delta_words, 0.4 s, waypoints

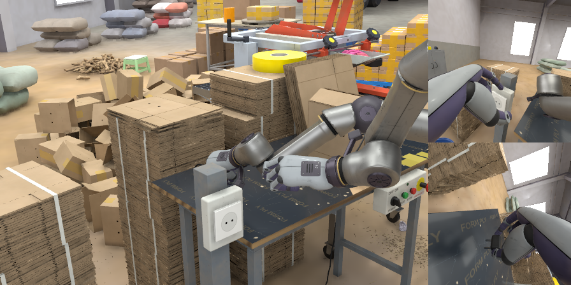R -1 621 1349, 10 80 59, -91 -17 38, 7, tips 13 29 136, 24 73 138, 6 31 81, -11 27 71. L 133 467 999, -29 66 70, 95 31 10, 30, tips 17 -15 137, 26 -87 138, 5 -36 99, -11 -30 88. Camera 696, -1 34 94, 100 4 0

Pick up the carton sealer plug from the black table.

R right 12 up 20 near 22 tipnear 10 cw 12 tipleft 7 close 7t508533488i497466485m500501497r500501499 L right 0 open 1t500500500i500500500m500499500r500500500
